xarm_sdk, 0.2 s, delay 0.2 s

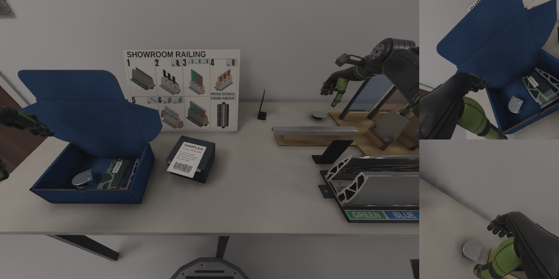R 677 -477 108, 0 0 -100, 100 -8 0, 72, tips 15 3 124, 21 90 125, 4 90 126, -13 90 122, -27 92 108. L 326 388 187, 0 0 -100, -100 0 0, 96, tips 15 12 123, 21 -106 124, 4 -106 125, -13 -107 122, -28 -104 102. Base. Head 0 45. Camera 103 1 444, 71 0 -71, 0 -100 0
right.set_servo_cartesian([677.0, -477.1, 108.1, -180.0, -0.1, 85.5])
right.set_gripper_position(635)
right.move_thumb(15.1, 3.4, 124.1)
right.move_index(21.0, 90.0, 125.2)
right.move_middle(3.7, 90.3, 125.6)
right.move_ring(-12.7, 90.3, 121.8)
right.move_little(-27.2, 91.7, 108.0)
left.set_servo_cartesian([326.0, 388.4, 186.7, 179.9, 0.0, -90.0])
left.set_gripper_position(850)
left.move_thumb(15.0, 12.0, 123.1)
left.move_index(21.1, -105.6, 124.2)
left.move_middle(4.0, -106.2, 125.3)
left.move_ring(-12.6, -106.9, 121.5)
left.move_little(-28.2, -104.4, 102.2)
base.move(0.0, 0.0, 0.0)
head.move(0.1, 45.0)

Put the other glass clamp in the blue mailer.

right.set_servo_cartesian([677.4, -477.5, 103.4, -180.1, -0.1, 85.8])
right.set_gripper_position(569)
right.move_thumb(15.0, 9.4, 124.1)
right.move_index(21.0, 86.0, 125.2)
right.move_middle(3.7, 87.8, 124.6)
right.move_ring(-12.7, 87.3, 121.8)
right.move_little(-27.2, 88.7, 109.0)
left.set_servo_cartesian([325.8, 388.3, 186.8, 179.9, -0.1, -90.0])
